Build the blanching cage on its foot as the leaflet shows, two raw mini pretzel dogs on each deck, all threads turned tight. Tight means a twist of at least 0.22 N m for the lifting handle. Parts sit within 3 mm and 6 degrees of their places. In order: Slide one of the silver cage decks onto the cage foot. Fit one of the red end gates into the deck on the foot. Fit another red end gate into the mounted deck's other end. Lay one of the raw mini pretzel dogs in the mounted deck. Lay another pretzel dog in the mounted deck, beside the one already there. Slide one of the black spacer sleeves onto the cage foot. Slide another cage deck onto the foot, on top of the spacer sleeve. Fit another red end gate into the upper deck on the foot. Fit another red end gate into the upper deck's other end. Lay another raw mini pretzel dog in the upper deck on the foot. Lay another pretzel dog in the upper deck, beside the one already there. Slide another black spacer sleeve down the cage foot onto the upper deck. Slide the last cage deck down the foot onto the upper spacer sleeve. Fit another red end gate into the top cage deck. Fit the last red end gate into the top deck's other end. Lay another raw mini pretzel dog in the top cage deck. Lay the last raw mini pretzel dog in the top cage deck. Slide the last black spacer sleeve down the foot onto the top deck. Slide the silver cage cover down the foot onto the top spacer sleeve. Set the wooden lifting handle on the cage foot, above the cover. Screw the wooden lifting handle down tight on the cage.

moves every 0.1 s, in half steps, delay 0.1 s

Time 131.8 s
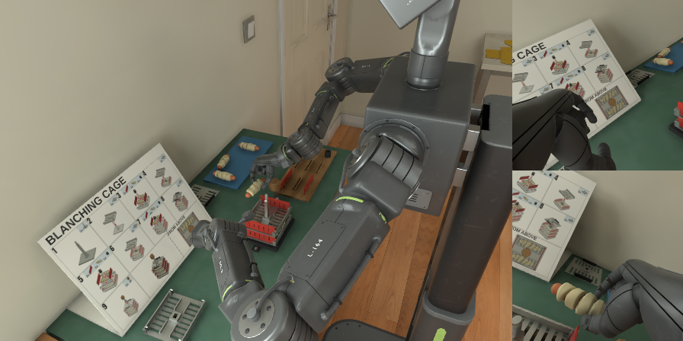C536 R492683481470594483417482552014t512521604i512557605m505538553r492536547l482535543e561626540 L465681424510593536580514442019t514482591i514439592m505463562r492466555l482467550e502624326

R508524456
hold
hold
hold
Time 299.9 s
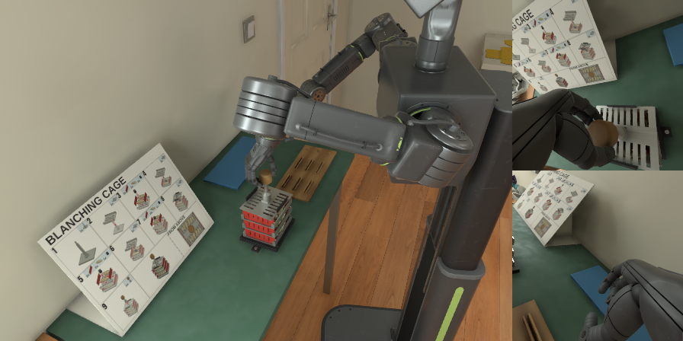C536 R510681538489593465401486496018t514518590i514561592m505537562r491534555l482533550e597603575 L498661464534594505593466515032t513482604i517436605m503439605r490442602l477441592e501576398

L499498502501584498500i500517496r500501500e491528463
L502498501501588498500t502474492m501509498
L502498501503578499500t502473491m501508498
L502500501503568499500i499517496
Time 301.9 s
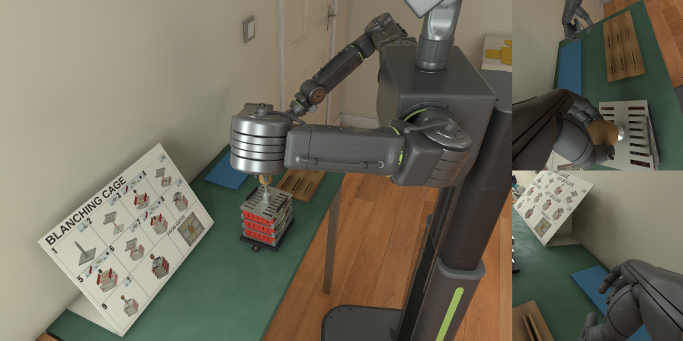C536 R510681538489593465401486496018t514518590i514561592m505537562r491534555l482533550e597603575 L498661464503594466510466406030t513480604i518437605m503439605r490444602l477442592e499586387

hold
hold
hold
hold
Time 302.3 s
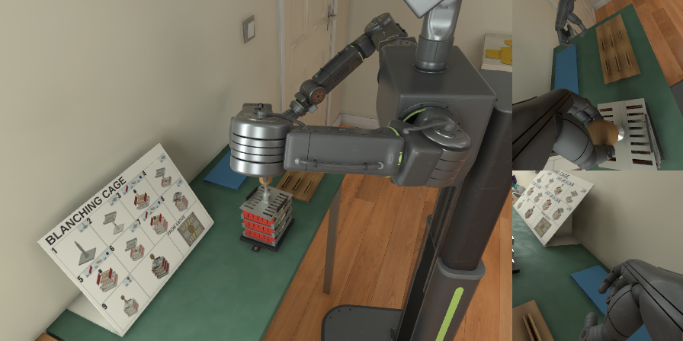C536 R510681538489593465401486496018t514518590i514561592m505537562r491534555l482533550e597603575 L498661464501594466503466406030t513480604i518437605m503439605r490444602l477442592e499586387

L505500497498516499500
L505500497498532499500
L505500497498540499500
L505500497498538499500
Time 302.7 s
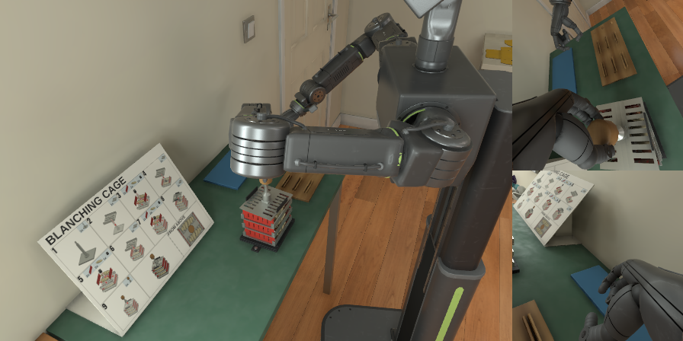C536 R510681538489593465401486496018t514518590i514561592m505537562r491534555l482533550e597603575 L498661464498594466495466406030t513480604i518437605m503439605r490444602l477442592e498587387

L505498497498530499500t500467487e498508506
L505498497498522499500
hold
hold
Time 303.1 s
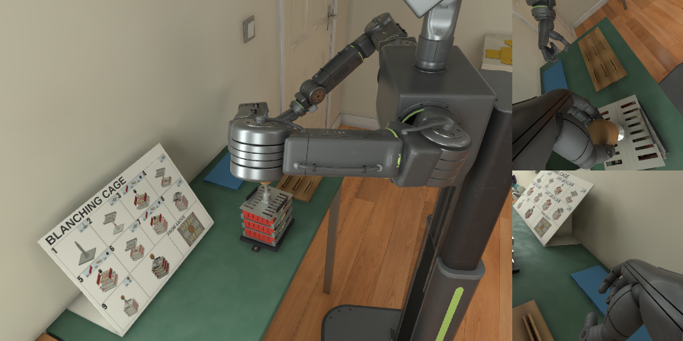C536 R510681538489593465401486496018t514518590i514561592m505537562r491534555l482533550e597603575 L498661464493594467480466408030t514480604i518437605m503439605r490444602l477442592e498589387

hold
hold
L505500497498518499500
L506500496498532499500t499467486
L506500496498540499500
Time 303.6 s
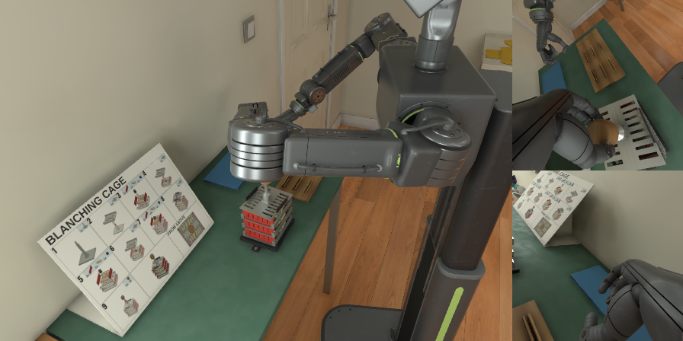C536 R510681538489593465401486496018t514518590i514561592m505537562r491534555l482533550e597603575 L498661464492594467478466409030t514480604i518437605m503439605r490444602l477442592e498589387

L506500496498538499500
L506500496498530499500
L506500496498522499500e499500508
hold
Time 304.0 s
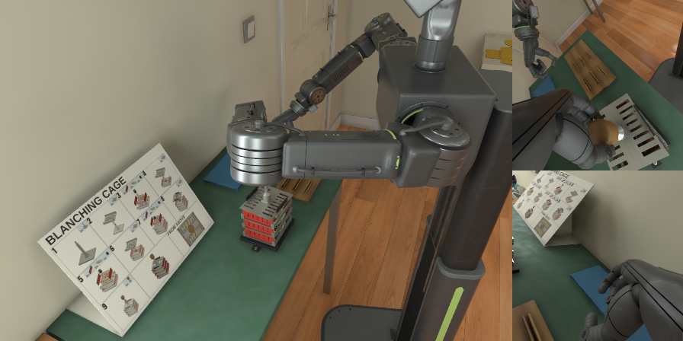C536 R510681538489593465401486496018t514518590i514561592m505537562r491534555l482533550e597603575 L498661465486594469460466415030t514480604i518436605m503439605r490444602l477442592e498591388

L506498496497508501500
Lt498468486m501511496
hold
L503500497
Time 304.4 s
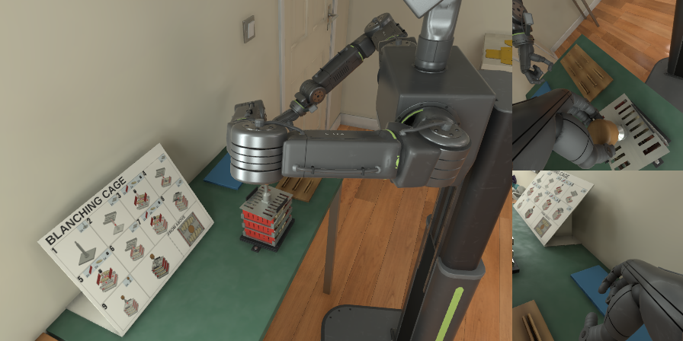C536 R510681538489593465401486496018t514518590i514561592m505537562r491534555l482533550e597603575 L498661465484594470456466417030t514480604i518436605m503439605r490444602l477442592e498591388

hold
L503500497498504499500
L506498496498516499500
L506498496498530499500t497468487
L506498496497538501500
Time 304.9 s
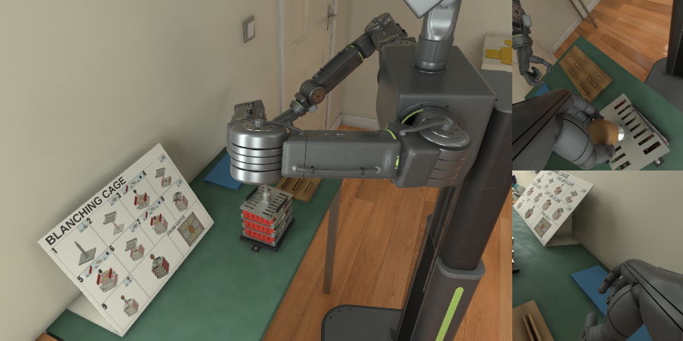C536 R510681538489593465401486496018t514518590i514561592m505537562r491534555l482533550e597603575 L498661465483594471453467419030t514480604i518436605m503439605r490444602l477442592e498591388

L506500496497538501500
L506500496497532501500
L504498495498524499500t496468486
hold
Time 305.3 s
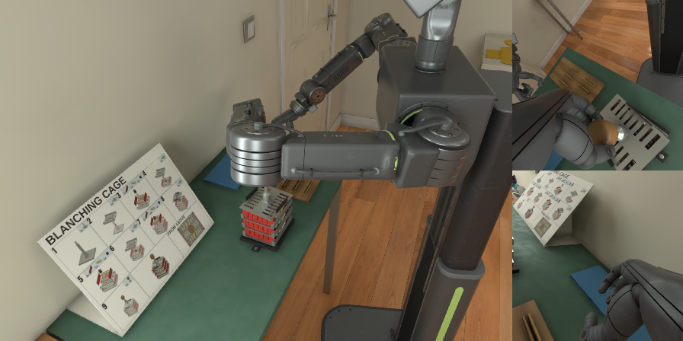C536 R510681538489593465401486496018t514518590i514561592m505537562r491534555l482533550e598603575 L498661465478594475439466428029t514480604i518437605m502440605r490444602l477442592e498593389

hold
hold
hold
L506498496497518501500
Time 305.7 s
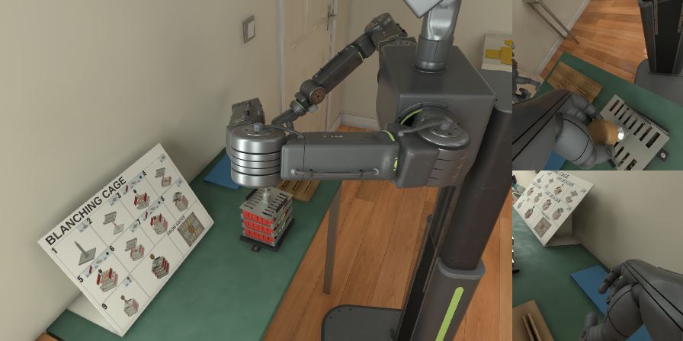C536 R510681538489593465401486496018t514518590i514561592m505537562r491534555l482533550e598603575 L498661465478594475436467431029t514480604i518436605m502439605r490444602l477442592e498593389

L506498496497532501500t495468486
L506500496497540501500
L504500495497540501500
L504500495497532501500e499500515
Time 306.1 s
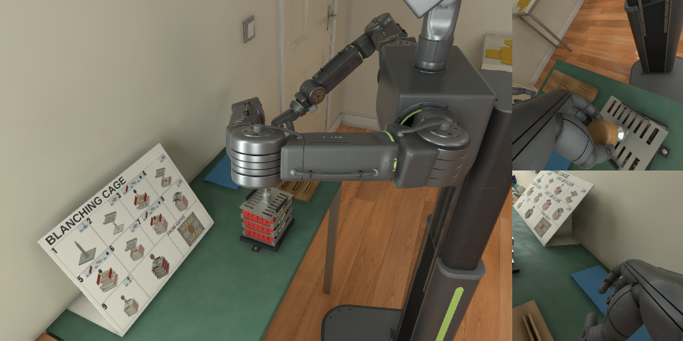C536 R510681538489593465401486496018t514518590i514561592m505537562r491534555l482533550e598603575 L498661465474594479427467440029t514480604i518437605m502439605r490444602l477442592e497594390

L504498495497524501500
Lt493468486m503512496
L504498495
L504498495497506501500
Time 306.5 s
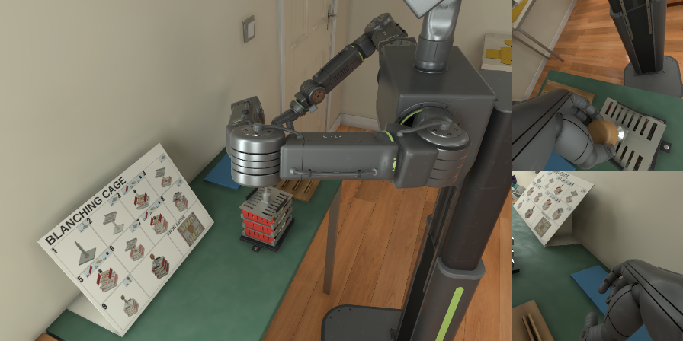C536 R510681538489593465401486496018t514518590i514561592m505537562r491534555l482533550e598603575 L498661465472594482421467449029t514480604i518437605m502439605r490444602l477442592e497594391

hold
hold
hold
L504500495497518501500
L504500495497532501500e500490519
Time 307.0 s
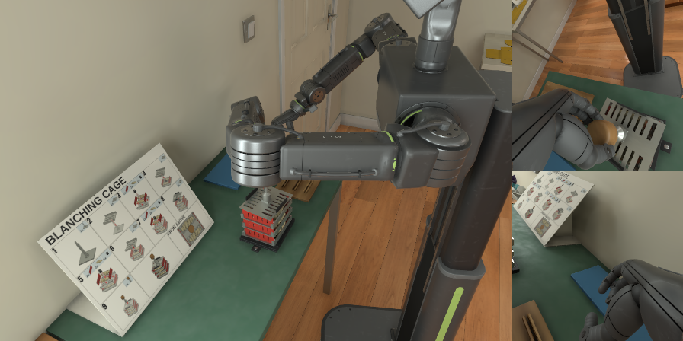C536 R510681538489593465401486496018t514518590i514561592m505537562r491534555l482533550e598603575 L498661465472594483420467450030t513480604i518437605m503439605r490444602l477442592e497594391

L504500495497540501500e501482523
L504498495497540501500t492468486m502512496
L504498495497532501500
L504498495497524501500
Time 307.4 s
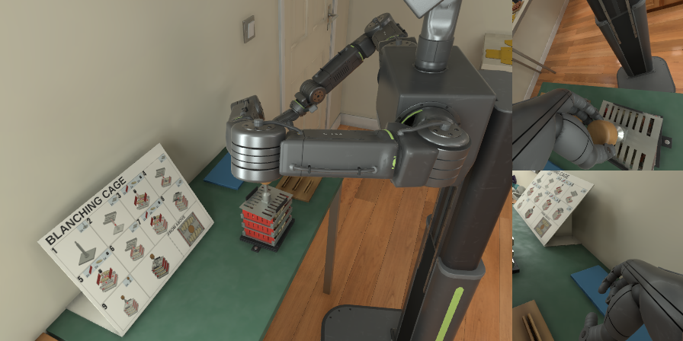C536 R510681538489593465401486496018t514518590i514561592m505537562r491534555l482533550e598603575 L498661465469594488413467463030t514480604i518437605m503439605r490444602l477442592e497593393

hold
hold
Li499519495m501514496
hold
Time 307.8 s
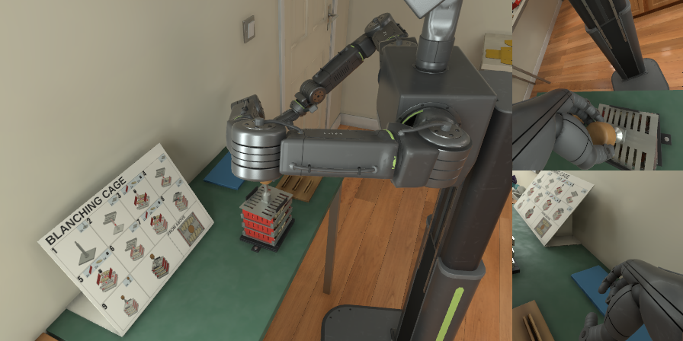C536 R510681538489593466401486496018t514518590i514561592m505537562r491534555l482533550e597603575 L498661464469595490410467471029t513480604i518439605m503437605r490444602l477442592e497593394

hold
Lt496483495i500510498m501507498
Lt501500500i501500500m501500500
Lt500501500i500499500m500499500r500499500l500499500
Lt498501500i500498500m500498500r500498500l500498500
L501500498499502502500t498501499i499498500m500498500r500497500l500497500
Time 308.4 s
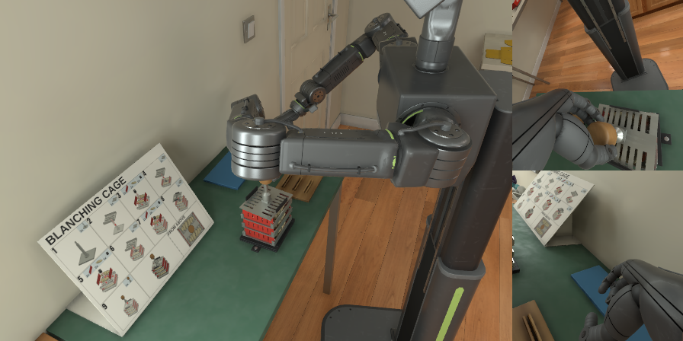C536 R510681538489593466401486496018t514518590i514561592m505537562r491534555l482533550e597603575 L498661464469594490410467472033t515483605i519437605m503437605r490444602l477442592e497593394

Lt498501499i500498500m500497500r500496500l500496500
Lt499509499i499491500m500492500r500489500l501491500
Lt499510500i499489500m500493500r500489500l500488500
Lt500506501i499494500m500497500l500491500
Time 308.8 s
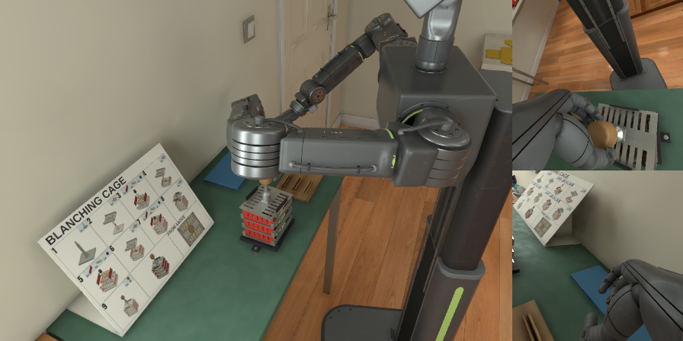C536 R510681538489593465401486496018t514518590i514561592m505537562r491534555l482533550e597603575 L498661464468594490410466473040t513486604i518433605m503432605r490438602l477437592e497593394

Li500501500m500501500
L503492499i500504500
L503482499t500499500e502480507
L503466499500496500500e505458504
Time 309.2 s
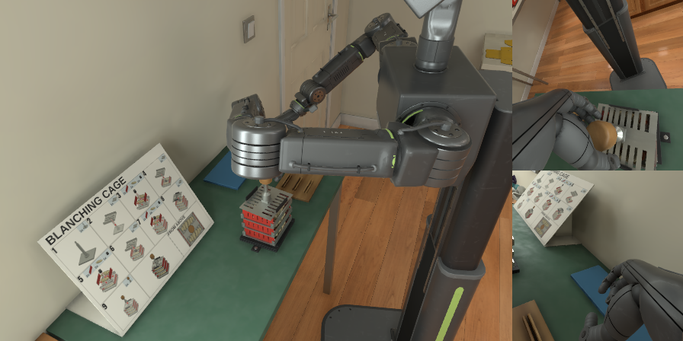C536 R510681538489593465401486496018t514518590i514561592m505537562r491534555l482533550e597603575 L498661464468594490410466473050t513492605i518429605m503430605r490430602l477428592e497592394

L504450499500488500500e507448504
L506438487500472500500e509444484
L509434467500450500500
L505442445500432500500
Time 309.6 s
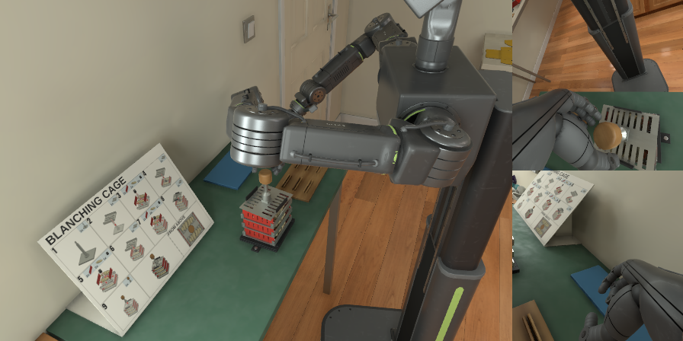C536 R510681538489593465401486496018t514518590i514561592m505537562r491534555l482533550e597603575 L498654464468594488411466468048t513491605i518430605m503430605r490430602l477428592e498585394

L503458427500420500500
L499474418500414500500
L499488413500410500500
L499498413500412500500
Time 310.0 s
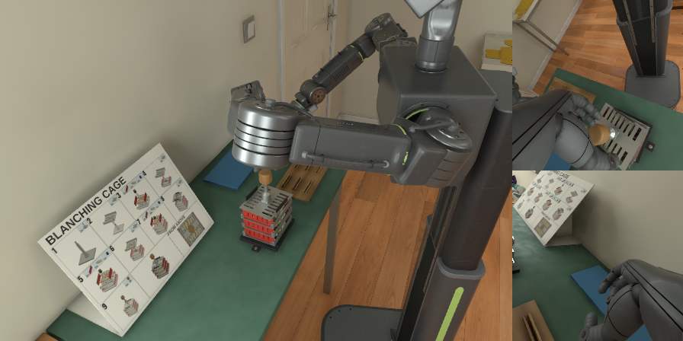C536 R510681538489593465401486496018t514518590i514561592m505537562r491534555l482533550e597603575 L499647455475594477430466437048t513491604i518430605m503430605r490430602l477428592e501579381

L497508413500414500500
L499516418501422498500
L501524427501432498500
L503524444499450497500e523496455
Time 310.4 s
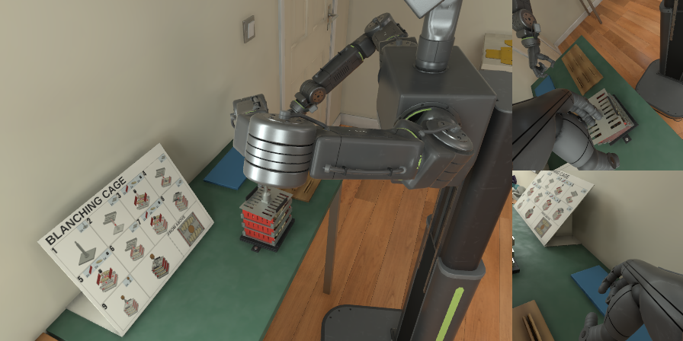C536 R510681538489593465401486496018t514518590i514561592m505537562r491534555l482533550e597603575 L498648441488594468467466412048t513491604i518430605m503430605r490430602l477428592e506576366

L503516465498470499500e514496475
hold
hold
hold
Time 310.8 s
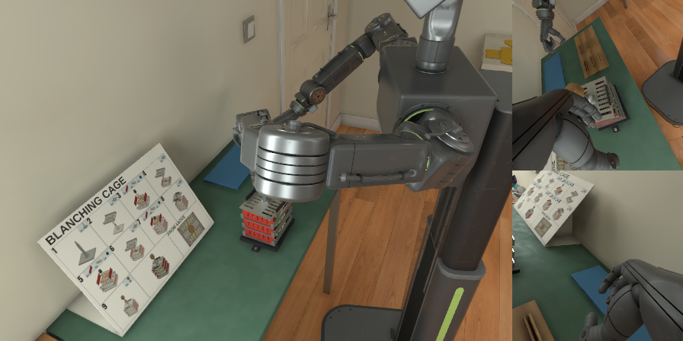C536 R510681538489593466401486496018t514518590i514561592m505537562r491534555l482533550e597603575 L499651434496594466486466407048t513491604i518430605m503430605r490430602l477428592e510576360

hold
hold
L500496532500488500500
L499490567500476500500
L497486594500464500500
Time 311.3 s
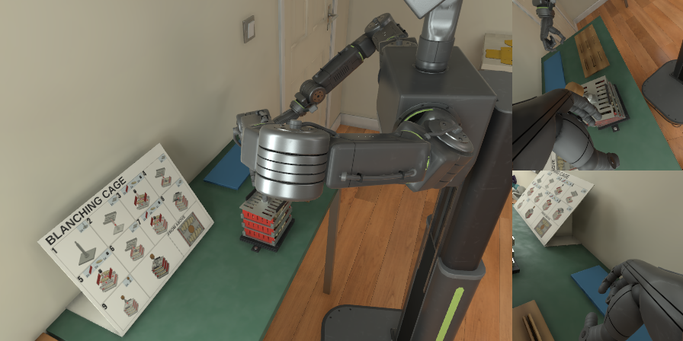C536 R510681538489593466401486496018t514518590i514561592m505537562r491534555l482533550e597603575 L499651435496594466488465407048t513491604i518430605m503430605r490430602l477428592e509576360

L494486603500456500500e474470599
L494490603501452503500
L493498599501450503500
L499512588501456503500
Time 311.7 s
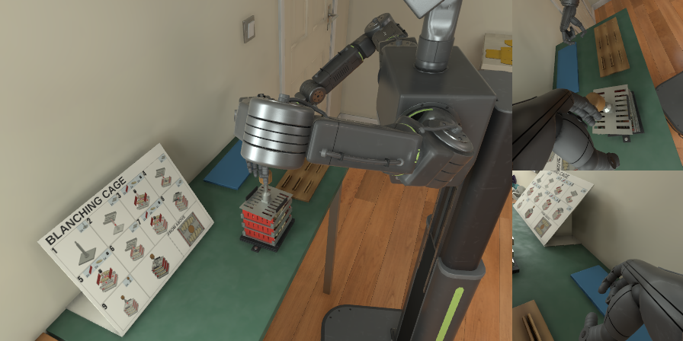C536 R510681538489593465401486496018t514518590i514561592m505537562r491534555l482533550e597603575 L498649450504593465508464407048t513491604i518430605m503430605r490430602l477428592e505572375

L501524574502462501500
L503524549502476501500
L502516526
hold
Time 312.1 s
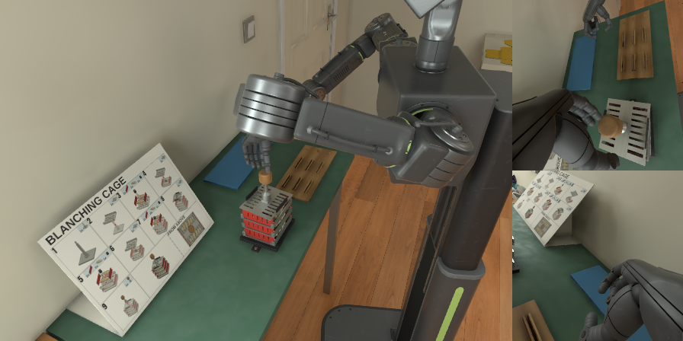C536 R510681538489593465401486496018t514518590i514561592m505537562r491534555l482533550e597603575 L498651463511594466528465411048t513491604i518430605m503430605r490430602l477428592e503571388

hold
hold
L503500499
L503502499r500501500l500502500
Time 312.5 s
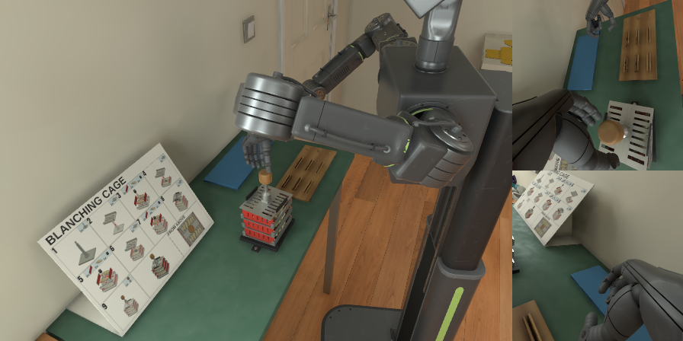C536 R510681538489593466401486496018t514518590i514561592m505537562r491534555l482533550e597603575 L498652464511594467530465411048t513491604i518430605m503430605r490430602l477428592e503571390

L502518501502498501500t500495500i500503500m500502500
L501534503t500499500i500501500m500501500l500501500e495510515
L501546503t500494500i500503500m500502500
L502546501t500501500i500499500m500501500
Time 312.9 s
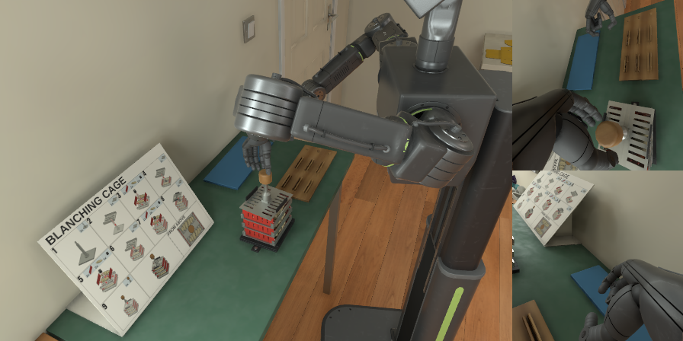C536 R510681538489593465401486496018t514518590i514561592m505537562r491534555l482533550e597603575 L498655465511594468530466411045t513489605i517432605m503431605r490431602l477430592e502572390

L503534499i500499500
Li500499500
L503508497m500499500
hold
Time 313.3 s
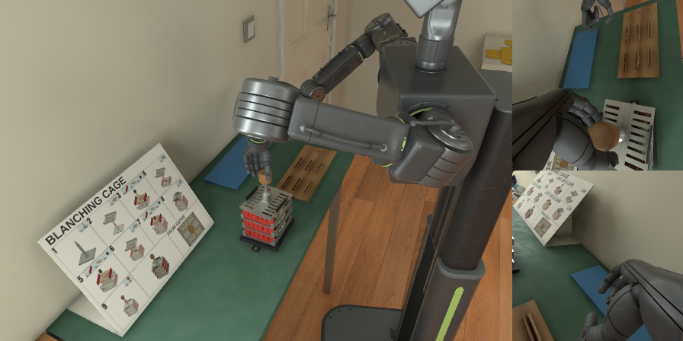C536 R510681538489593465401486496018t514518590i514561592m505537562r491534555l482533550e597603575 L498661465511594468530466411045t513489605i518431605m503432605r490431602l477429592e501574393

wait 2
Lt500497500i500503500m500503500r500503500l500502500
L501498496501498503500t500495500i500505500m500505500r500505500l500504500
Li500505500m500505500r500505500
Lt500496500i500505500m500505500r500505500l500503500
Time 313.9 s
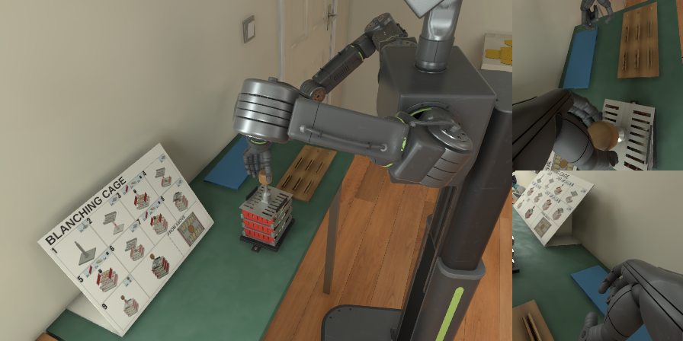C536 R510681538489593465401486496018t514518590i514561592m505537562r491534555l482533550e597603575 L498661465511594468531466411041t513487605i517434605m503434605r490433602l477432592e501574393

L501498498500500500500t500496500i500505500m500505500r500505500l500504500
L501498498500504500500t500496500i500500499m500505500r500505500
L503498499500516500500t499500500i500501500m500501500r500505500l500504500
L503498497500532500500t501486497i500508499m500503499r500504500l500506500
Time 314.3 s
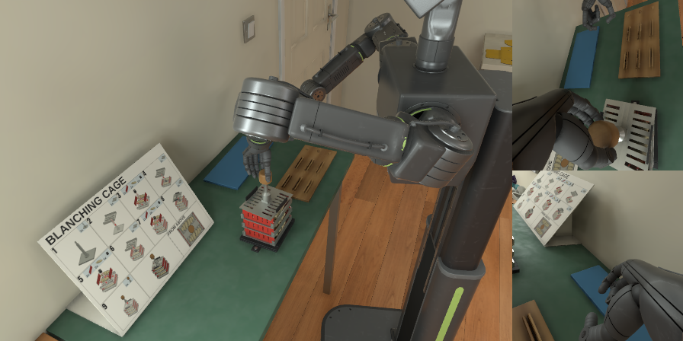C536 R510681538489593465401486496018t514518590i514561592m505537562r491534555l482533550e597603575 L498661465511594468531466411034t513484605i518437605m503439606r490439602l477436592e501574393

L505500497500544500500t502473492i500516497m500507498
L505500497500550500500t502468489i500518496m500509497
L504500499500552500500t501469488i499519495
L504500499500554500500t500467486i499521494m501509496
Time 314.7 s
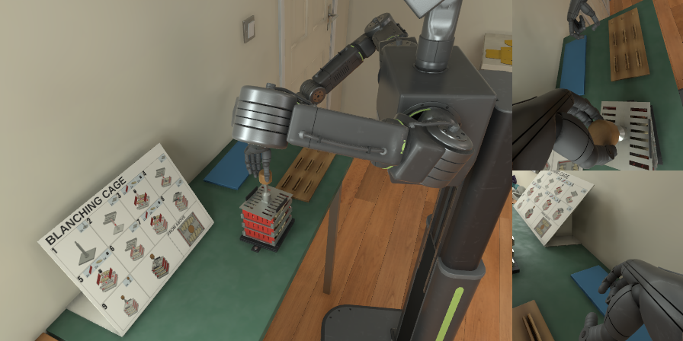C536 R510681538489593466401486496018t514518590i514561592m505537562r491534555l482533550e597603575 L497661465504594467513466407030t516482604i518437605m503440605r490443602l477442592e500577391

L506500500498554499500e494524500
L507500498498554499500t495468487
L507500498498552499500i501522494m502509497
L507500498498550499500t491469487
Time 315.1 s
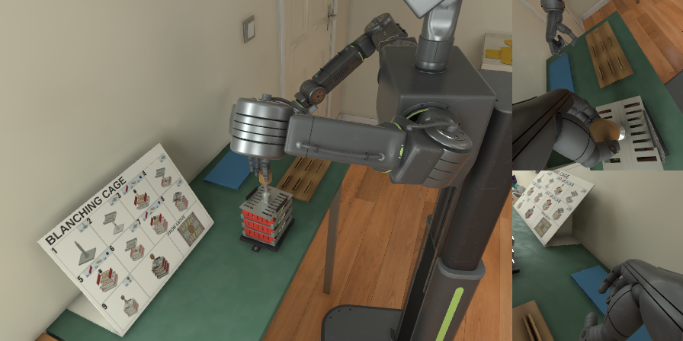C536 R510681538489593466401486496018t514518590i514561592m505537562r491534555l482533550e597603575 L497661465494594467487466407029t521480604i515437605m502441605r490443602l477442592e500581390

L509498497498542499500
L509498497498534499500t489469487
L509498497498524499500
L508498496498518499500t487469486i503523493
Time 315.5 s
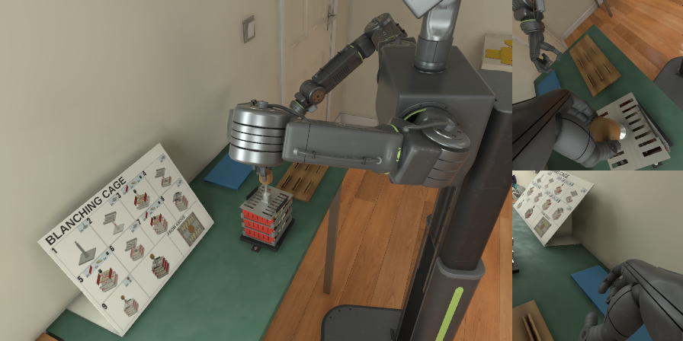C536 R510681538489593465401487496018t514518590i514561592m505537562r491534555l482533550e598603575 L497661465487594469467466412028t522480604i514437605m502442605r490443602l477442592e499584390

hold
Lt503474489i501524493m500507498r500504500l500504500
Lt508492498i500512497m500506499r500507500l500506500
Lt507496500i499509497
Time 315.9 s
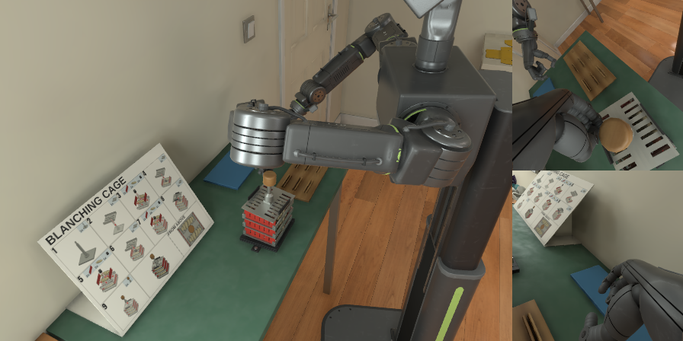C536 R511681538489593465401486496018t514518590i514561592m505537562r491534555l482533550e598603575 L498661465484594470460466415000t508452593i518453602m504448603r490444602l477443592e499585390

L502498494m500507498
Lt505497499m500507497r500501500
Lt505496498
L503498497500500500500
hold
